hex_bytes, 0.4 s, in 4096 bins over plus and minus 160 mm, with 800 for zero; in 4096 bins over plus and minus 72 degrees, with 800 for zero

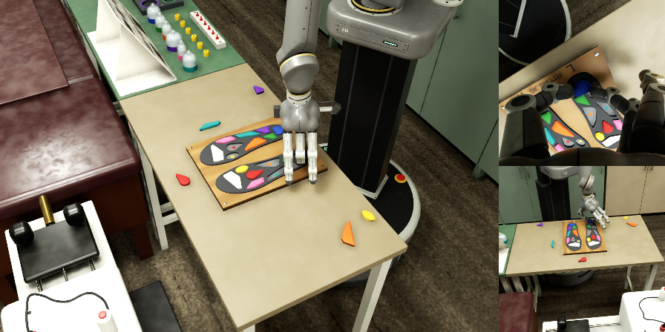R 134 948 968, 10 99 -6, -8 -5 -100, 26, tips 0 -26 158, 30 106 171, 0 24 160, -30 106 171. Base. Camera 986, 0 72 69, 100 1 0

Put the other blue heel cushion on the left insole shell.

7F97F4840800800800EC6800800800800800800800800800800800800800800800
